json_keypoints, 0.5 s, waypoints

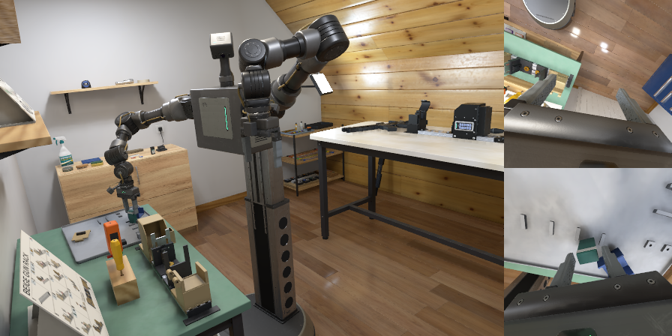R 411 -406 919, 0 0 -100, 33 -94 0, 49. L 353 513 1282, 0 0 -100, 0 100 0, 110. Base. Camera 995 1217 1527, -62 -73 -27, -74 67 -9
{"right": {"points": [410.8, -405.5, 1039.3, 399.8, -373.3, 919.1, 422.8, -438.4, 919.4]}, "left": {"points": [352.9, 512.8, 1401.9, 352.9, 577.8, 1281.8, 352.9, 447.8, 1281.9]}, "base": [0.0, 0.0, 0.000]}

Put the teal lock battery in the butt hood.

{"right": {"points": [410.5, -406.6, 1039.3, 404.0, -385.7, 919.4, 418.3, -426.3, 919.3]}, "left": {"points": [353.0, 512.8, 1401.8, 353.0, 577.8, 1281.7, 352.9, 447.8, 1281.8]}}
